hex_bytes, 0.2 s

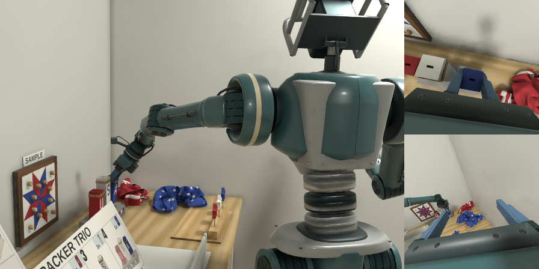R 359 216 1661, -91 7 41, 42 10 90, 110. L -327 448 1550, -61 79 2, 15 9 98, 38. Base. Camera 582, 1 17 99, 100 -3 0

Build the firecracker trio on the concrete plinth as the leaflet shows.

8008008008008008000007D58028228117EE80FBCE800800800
